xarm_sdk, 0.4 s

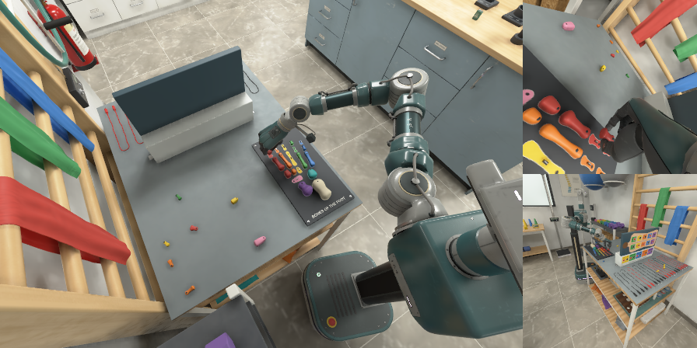R 315 -536 856, 11 -19 -98, 91 41 2, 7, tips 14 30 124, 16 60 126, 6 44 68, -10 41 60, -21 41 54. Base. Camera 427 19 1692, -7 -48 -88, -98 18 -2
arm.set_servo_cartesian([314.7, -535.9, 856.4, 178.9, 12.6, 114.1])
arm.set_gripper_position(64)
arm.move_thumb(14.3, 29.9, 124.3)
arm.move_index(16.0, 60.2, 125.6)
arm.move_middle(6.5, 44.0, 67.6)
arm.move_ring(-10.1, 41.3, 60.1)
arm.move_little(-21.3, 40.6, 54.4)
base.move(0.0, 0.0, 0.0)

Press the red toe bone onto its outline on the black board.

arm.set_servo_cartesian([307.9, -540.0, 853.9, 178.9, 12.5, 113.8])
arm.set_gripper_position(0)
arm.move_thumb(14.6, 35.3, 123.2)
arm.move_index(16.6, 55.2, 124.3)
arm.move_middle(6.4, 44.0, 67.4)
arm.move_ring(-10.2, 41.0, 60.1)
arm.move_little(-20.9, 40.7, 54.5)
base.move(0.1, 0.0, 0.0)
